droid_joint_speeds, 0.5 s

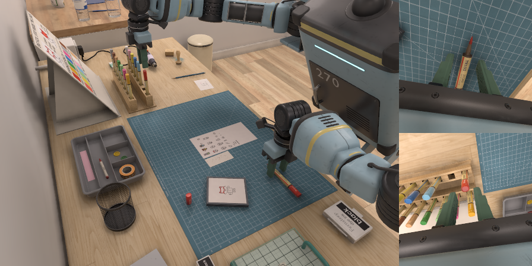R joints 116 53 -71 68 82 -103 13, 593 -460 189, 1 0 -100, -1 100 0, 29. L joints 108 26 -98 123 -106 85 11, 361 66 21, 0 0 -100, -100 -6 0, 40. Torso joints 362. Base. Camera 829 465 652, -34 -68 -65, -90 44 1

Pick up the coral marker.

[0.00, 0.00, 0.00, 0.00, 0.00, 0.00, 0.00, 0.74, -0.02, 0.00, -0.01, -0.01, -0.02, -0.01, 0.00, 0.64, 0.000, 0.000, 0.000, 0.000]
